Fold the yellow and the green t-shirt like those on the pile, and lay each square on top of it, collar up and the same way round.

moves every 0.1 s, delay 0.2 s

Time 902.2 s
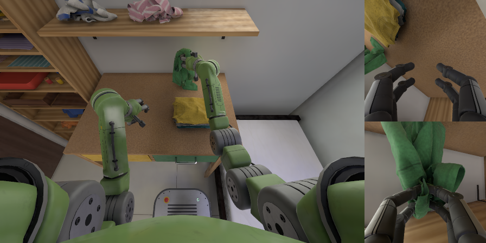C557 R504615432464532588408499462000t518489644i518505642m482509644r482492644e535619304 L446631348500586552429536440044t519530646i518470647m482470647r482530647e446619249 E500557

B484557499
B483560499
B482564498
B482565498
B482565498
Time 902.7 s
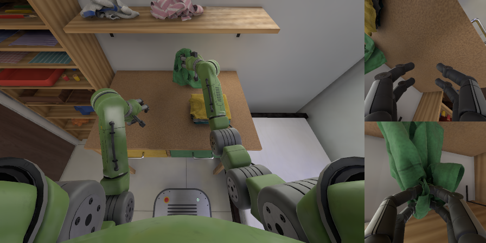C557 R505615432464532588408500462000t518489644i518505642m482509644r482492644e535619304 L446631348500586552429536440044t519530646i518470647m482470647r482530647e446619250 E500557

B482563499
B483561499
B484556498
B486550498
B488544499
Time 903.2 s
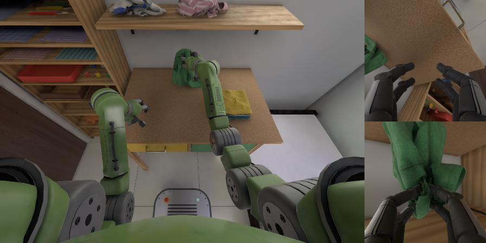C557 R505614433464532588407500462000t518489644i518505642m482509644r482492644e537619304 L447631348500586552429537440044t519530646i518470647m482470647r482530647e447619250 E500557

B490536499
B492527499
B495518500
hold
hold
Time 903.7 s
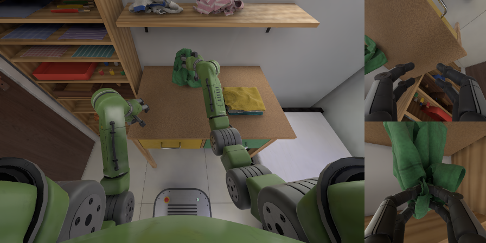C557 R505614433464532588407500462000t518489644i518505642m482509644r482492644e540619305 L447631348501586552429537440044t519530646i518470647m482470647r482530647e450619251 E500557

hold
hold
hold
hold
hold
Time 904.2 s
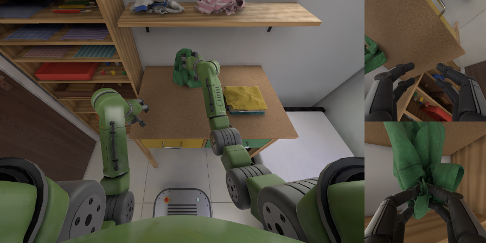C557 R504615432464532588408500462000t518489644i518505642m482509644r482492644e538619305 L446631348500586552429536440044t519530646i518470647m482470647r482530647e449619250 E500557

hold
hold
hold
hold
hold
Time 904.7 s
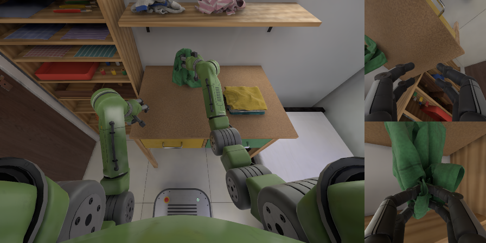C557 R505615432464532588407500462000t518489644i518505642m482509644r482492644e539619305 L446631348500586552429536440044t519530646i518470647m482470647r482530647e449619251 E500557

hold
hold
hold
hold
hold
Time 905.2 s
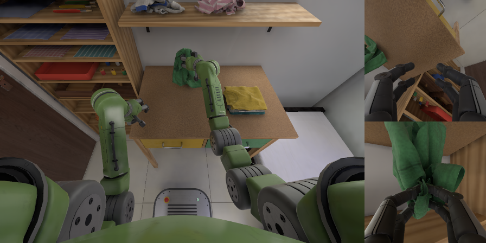C557 R505614432464532588407500462000t518489644i518505642m482509644r482492644e539619305 L446631348500586552429536440044t519530646i518470647m482470647r482530647e450619251 E500557

hold
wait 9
R502497496500498500500 L500498497498498494500t500501500i500499500m500499500r500501500e499498505
R503494493500496500500 L499497496496496490500e499498509
L499497497497496492500
hold
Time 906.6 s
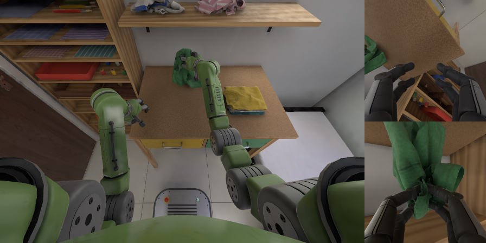C557 R505614432462532587408500460000t518489644i518505642m482509644r482492644e540619305 L446631348504587550432539438045t519531646i518470647m482470647r482530647e449619252 E500557

Rm500471483
R501498498500499500500 L500499499500500499500t500501500i500499500m500499500r500501500
R502496495500497500500 L499498498498498495500
R503493492501496500500 L499496497496496490500t500501500i500498500m500498500r500502500
R503491490501495500500 L499494497495495487500i500499500m500499500r500501500
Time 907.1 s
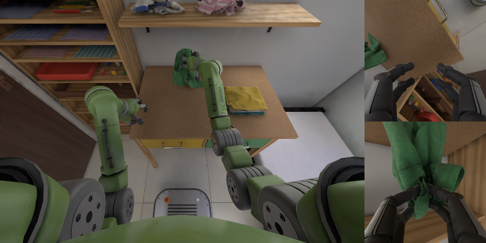C557 R505613431460532586409500458000t518489644i518505642m482509644r482492644e541619304 L446631347508587548436542435047t519531646i518469647m482469647r482531647e449618253 E500557

R500499499500500500500 L500500499500500500500t500501500i500499500m500499500r500501500
Li500499500m500499500r500501500
hold
hold
hold
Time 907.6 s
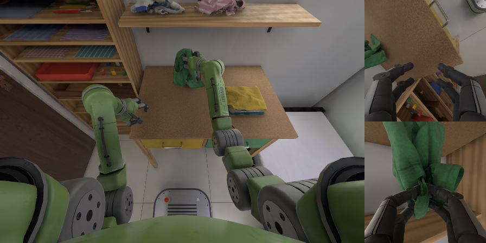C557 R506613430459532585410500456000t518489644i518505642m482509644r482492644e541619304 L447631347511588546439543433049t519532646i518468647m482468647r482532647e449617253 E500557

hold
hold
hold
hold
hold
